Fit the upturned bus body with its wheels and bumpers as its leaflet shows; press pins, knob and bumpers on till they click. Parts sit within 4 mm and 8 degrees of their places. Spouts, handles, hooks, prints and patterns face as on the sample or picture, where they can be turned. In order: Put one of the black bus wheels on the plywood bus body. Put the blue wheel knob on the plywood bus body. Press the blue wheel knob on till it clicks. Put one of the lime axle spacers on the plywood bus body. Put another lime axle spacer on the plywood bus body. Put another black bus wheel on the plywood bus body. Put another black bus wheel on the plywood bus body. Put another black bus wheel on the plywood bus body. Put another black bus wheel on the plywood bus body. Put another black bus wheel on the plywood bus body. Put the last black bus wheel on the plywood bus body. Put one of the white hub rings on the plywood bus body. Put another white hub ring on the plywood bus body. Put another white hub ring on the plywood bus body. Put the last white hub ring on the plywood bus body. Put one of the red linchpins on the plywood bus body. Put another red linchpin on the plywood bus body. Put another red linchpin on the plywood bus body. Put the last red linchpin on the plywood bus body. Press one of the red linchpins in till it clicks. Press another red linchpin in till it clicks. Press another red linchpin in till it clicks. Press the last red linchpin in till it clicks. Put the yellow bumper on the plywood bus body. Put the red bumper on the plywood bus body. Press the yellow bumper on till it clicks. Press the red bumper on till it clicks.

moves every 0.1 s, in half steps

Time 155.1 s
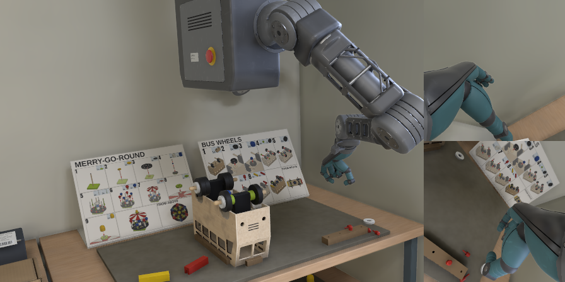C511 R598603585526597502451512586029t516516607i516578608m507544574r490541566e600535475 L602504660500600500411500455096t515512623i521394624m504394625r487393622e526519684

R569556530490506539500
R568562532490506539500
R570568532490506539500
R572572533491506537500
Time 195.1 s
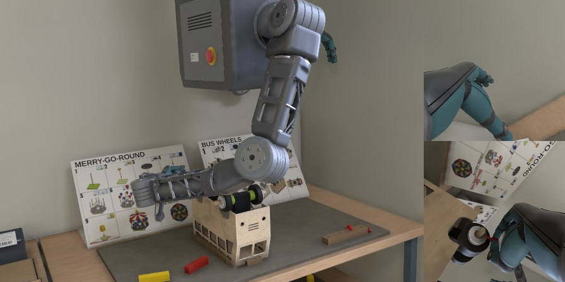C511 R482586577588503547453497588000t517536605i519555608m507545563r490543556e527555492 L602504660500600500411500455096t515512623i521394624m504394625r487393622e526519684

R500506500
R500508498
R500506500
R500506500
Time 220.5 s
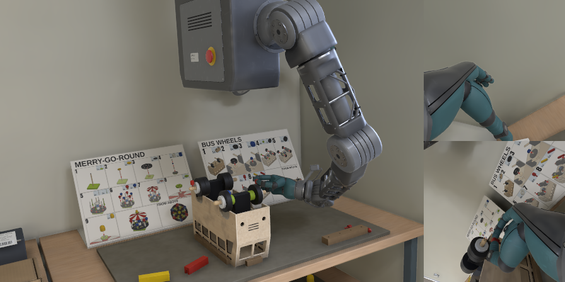C511 R527595591405486471469508595000t518535606i520555608m506544563r490542556e584554509 L602504660500600500411500455096t515512623i521394624m504394625r487393622e526519684

R438432501
R433448504495500497500
R433470506e493502496
R443490504e489506503
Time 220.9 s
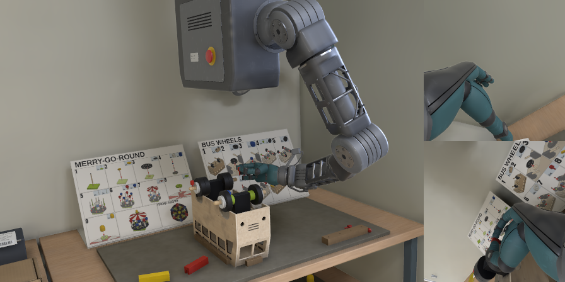C511 R514586591405488471469512594000t518535606i520555608m506544563r490542556e586553503 L602504660500600500411500455096t515512623i521394624m504394625r487393622e526519684

R463502501e486506505
R477504500e489506503
R489504501t503512494i501487491m500501500r500501500
hold
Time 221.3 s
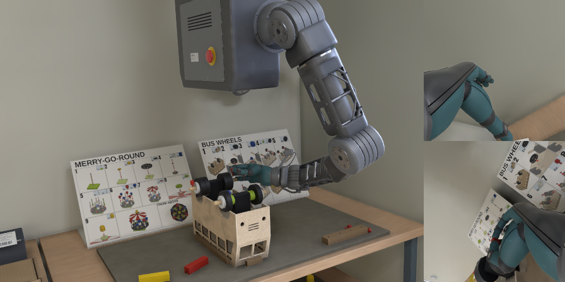C511 R510586591405488471469512594000t518535606i520555608m506545563r490543556e584554504 L602504660500600500411500455096t515512623i521394624m504394625r487393622e526519684

R500500500
hold
R500500500502500499500
R500504500511500490500
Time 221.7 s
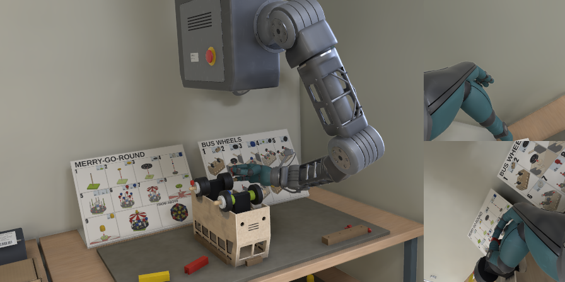C511 R510586591405489471470511595000t519535606i520555608m506545563r490543556e583554504 L602504660500600500411500455096t515512623i521394624m504394625r487393622e526519684

R500506500519502482500
R500506500516502486500
R500506500
R500508500
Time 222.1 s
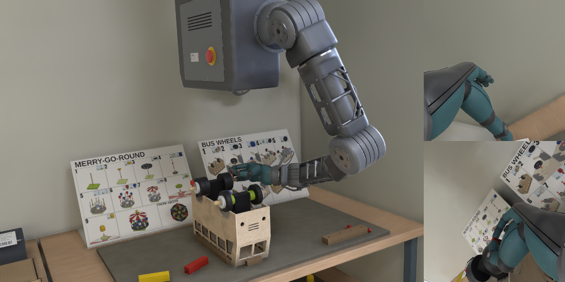C511 R510588591404499471471506596000t519535606i520555608m506545563r490543556e584553503 L602504660500600500411500455096t515512623i521394624m504394625r487393622e526519684

R500506500
R500504500
hold
hold
R500504500
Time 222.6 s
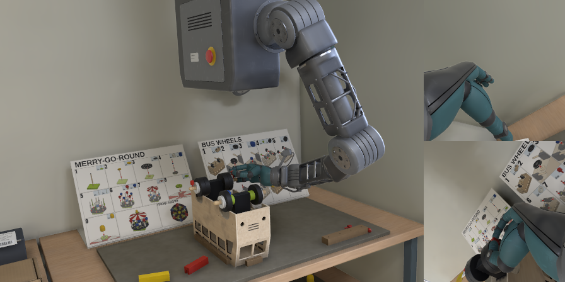C511 R510589591404499471471506596000t519535606i520555608m506545563r490543556e583554503 L602504660500600500411500455096t515512623i521394624m504394625r487393622e526519684

R500506500t502513493i502486490
R500506500
R500508498
R500510498
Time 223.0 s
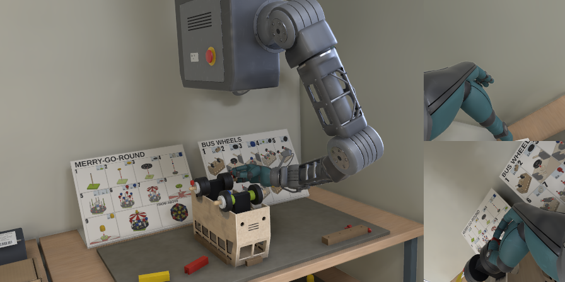C511 R509589592404499471471505596000t520535605i519555607m506545563r490543556e583554503 L602504660500600500411500455096t515512623i521394624m504394625r487393622e526519684

R503510497
R503510497
R503508497498500500500
hold
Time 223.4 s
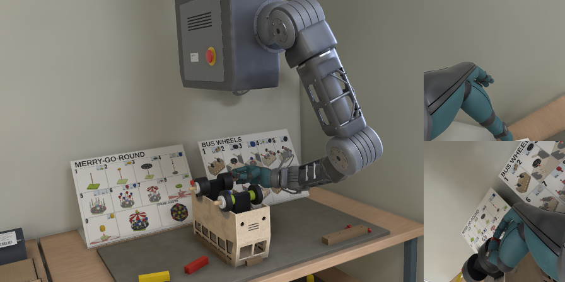C511 R509590592404499471471505596000t520535605i519555607m506545563r490543556e583554504 L602504660500600500411500455096t515512623i521394624m504394625r487393622e526519684

hold
R500502498t500510496i502489493
R500500500500500500500t500503499i501496498
R502500500t500499500i499501500
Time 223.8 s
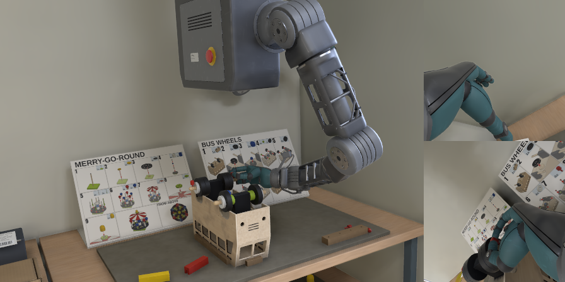C511 R510590592404499471471505596001t520535606i520555608m506545563r490543556e583554504 L603504660500600500411500455096t515512623i521394624m504394625r487393622e526519684

R501500502t500497500i498503500
Rt500495500i499505500
Rt499493501i499509499m500499505r500498504
Rt498495501i499507500m500498507r500499505
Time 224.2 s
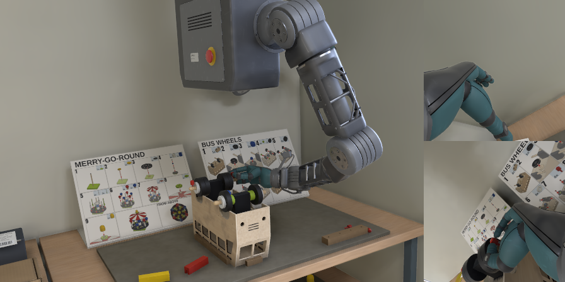C511 R510591592404499471471505596010t520528606i518563607m506544565r490542558e583554504 L602504660500600500411500455096t515512623i521394624m504394625r487393622e526519684

Rt498499500i499504500m500498507r500499505
R506500501m500500506r500499505
R527502507m500500505r500499505
R552506513501500496500t499501500r500499504
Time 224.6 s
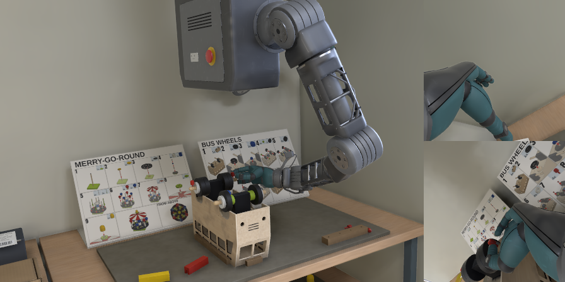C511 R513591593404499471471505596011t518528606i518565608m506543573r490541564e583554504 L602504660500600500411500455096t515512623i521394624m504394625r487393622e526519684

R580514512506498485500e538482512
R595522508513496474500r500499501e551474509
R598526502515496467500
R588528502515496465500
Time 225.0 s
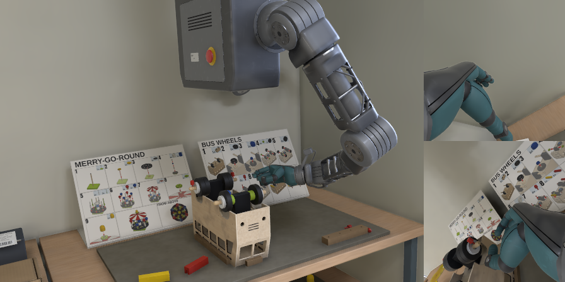C511 R532596594407519470470503595010t517529606i518565608m506543574r490540566e592550506 L603504660500600500411500455096t515512623i521394624m504394625r487393622e526519684

R579526499516496463500
R575526498516496463500
R571524497515496465500
R567526496515496465500e534474494
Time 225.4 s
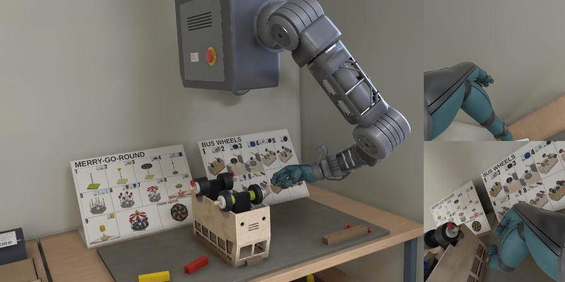C511 R547603594416546471468501595010t517529606i518565608m506543574r490540566e599545505 L602504660500600500411500455096t515512623i521394624m504394625r487393622e526519684

R565524498515496465500
R563524495515496465500
R561524495515496465500
R559524494516494463500
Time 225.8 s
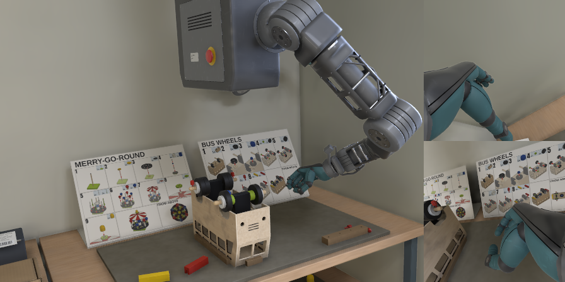C511 R561609593431568475465499594010t517529606i518565608m506543574r490540566e604540503 L602504660500600500411500455096t515512623i521394624m504394625r487393622e526519684

R561524497514494462500
R561526497515496465500
R561528495515496465500
R562528493515496465500
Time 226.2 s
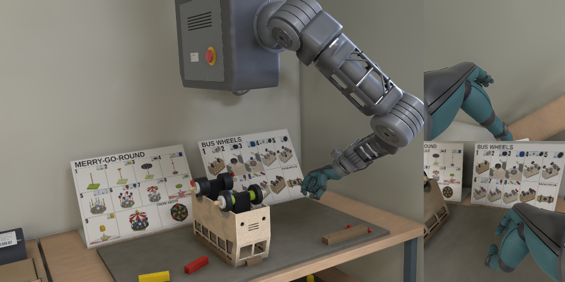C511 R574615592452586481461498592010t517529606i518565608m506543574r490540566e608537500 L602504660500600500411500455096t515512623i521394624m504394625r487393622e526519684

R563530495516496463500
R563532495515496465500e512486486
R567534494515496465500
R572538493516496463500
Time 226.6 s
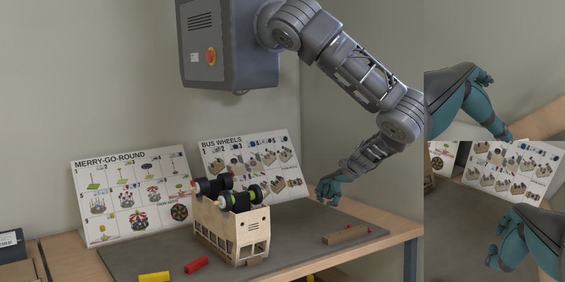C511 R588622592476596490458498591010t517529606i518565608m506543574r490540566e610535497 L602504660500600500411500455096t515512623i521394624m504394625r487393622e526519684

R576546493516496463500
R574550492513496466500
R561546495511498474500
R537536499507498481500
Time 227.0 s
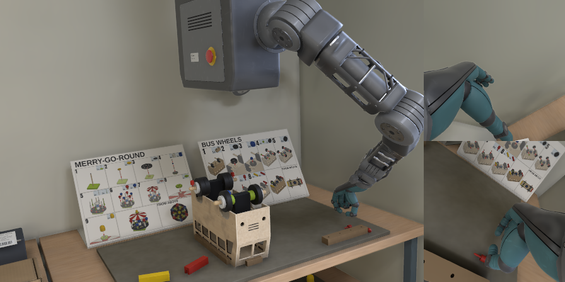C511 R603632591497600499456500590010t517529606i518565608m506543574r490540566e609535496 L603504660500600500411500455096t515512623i521394624m504394625r487393622e526519684

R517522498
hold
R502500500
hold
hold
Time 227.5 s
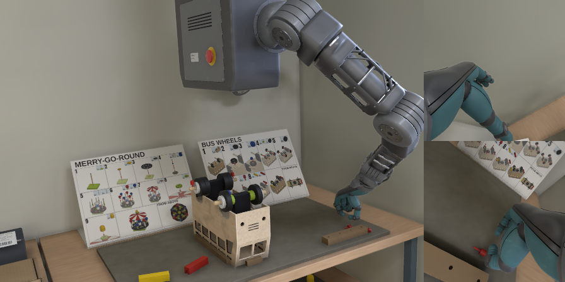C511 R604633591499600499456500590010t517529606i518565608m506543574r490540566e608536497 L602504660500600500411500455096t515512623i521394624m504394625r487393622e526519684

hold
R496512499502500500500
R492524498
R490526498
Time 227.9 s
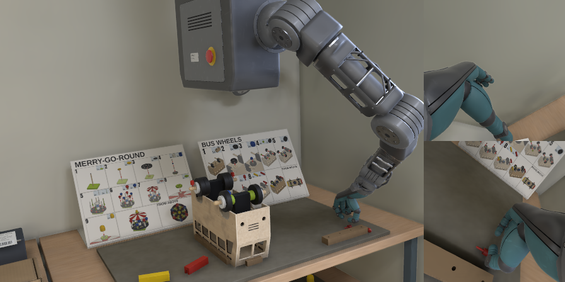C511 R603636591499600500456499590010t517529606i518565608m506543574r490540566e607537497 L602504660500600500411500455096t515512623i521394624m504394625r487393622e526519684

R494518499
R499512498
R500508498
R500504500
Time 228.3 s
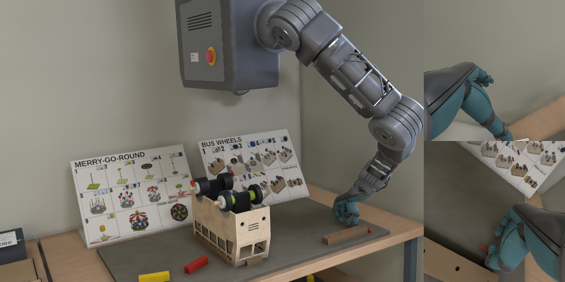C511 R603638591499600500456499590009t518530606i518565608m506543574r490540566e606539498 L602504660500600500411500455096t515512623i521394624m504394625r487393622e526519684

Rt500499501
hold
hold
R497502503
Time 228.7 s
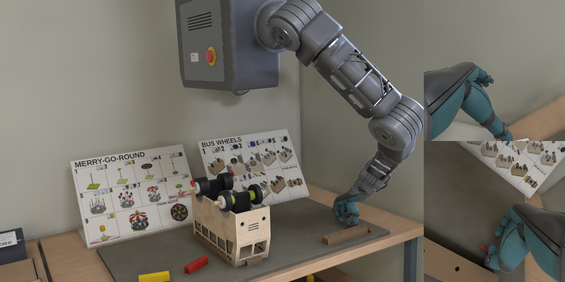C511 R603638591499600500456500590009t518530606i518565608m506543574r490540566e606539498 L602504660500600500411500455096t515512623i521394624m504394625r487393622e526519684

R496502507t500498502
R496502509
R496504507
R496504507
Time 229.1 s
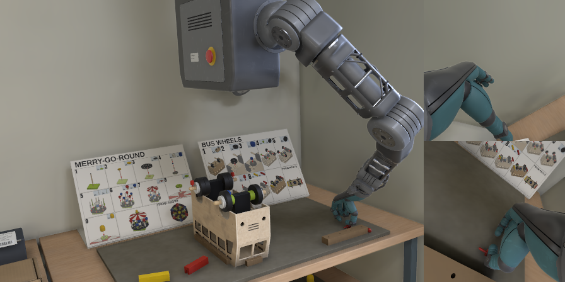C511 R602638593499600500456499590010t518529606i518565608m506543574r490540566e606539499 L602504660500600500411500455096t515512623i521394624m504394625r487393622e526519684

R494504507t499498501
R494504507
R496504507
R496504507
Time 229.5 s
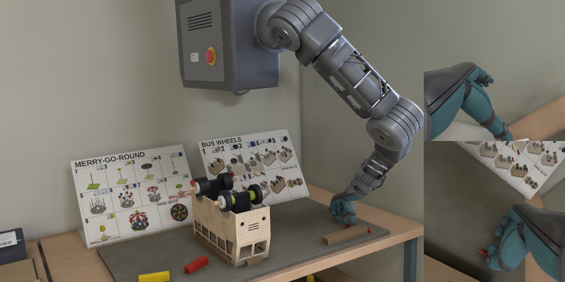C511 R601639594499600500456500590011t517528606i518565608m506543574r490540566e605540501 L602504660500600500411500455096t515512623i521394624m504394625r487393622e526519684

R496504507
R496504507
R496504507
R496506507
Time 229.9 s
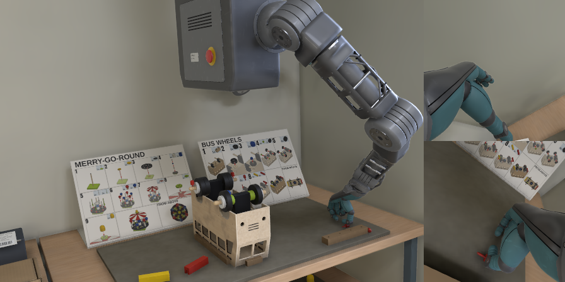C511 R600639596499600500456500590011t517528607i518565608m506543574r490540566e605540502 L602504660500600500411500455096t515512623i521394624m504394625r487393622e526519684

R497506505t500500501
R497504505
R496506507
R494506509
